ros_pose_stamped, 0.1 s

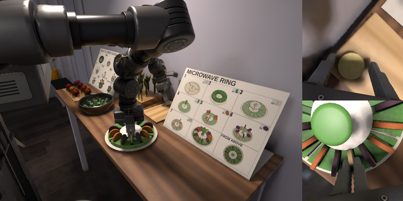R 376 -100 57, 0 0 -100, 95 -30 0, 6. L 692 133 42, 24 -29 -93, -77 -64 0, 60. Base. Camera 206 -695 497, 37 83 -43, 91 -42 -4
right_pose: {position: {x: 0.3756, y: -0.0998, z: 0.0567}, orientation: {x: 0.806, y: 0.591, z: 0.001, w: 0.000}}
right_gripper: {position: 0.0061}
left_pose: {position: {x: 0.6921, y: 0.1333, z: 0.0416}, orientation: {x: 0.890, y: -0.415, z: 0.172, w: 0.080}}
left_gripper: {position: 0.0596}
base: {forward: 0.0000, left: 0.0000, turn_left: 0.000}

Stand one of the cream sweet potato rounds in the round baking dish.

right_pose: {position: {x: 0.3753, y: -0.1003, z: 0.0510}, orientation: {x: 0.806, y: 0.592, z: 0.002, w: 0.000}}
right_gripper: {position: 0.0060}
left_pose: {position: {x: 0.6923, y: 0.1336, z: 0.0366}, orientation: {x: 0.890, y: -0.415, z: 0.172, w: 0.080}}
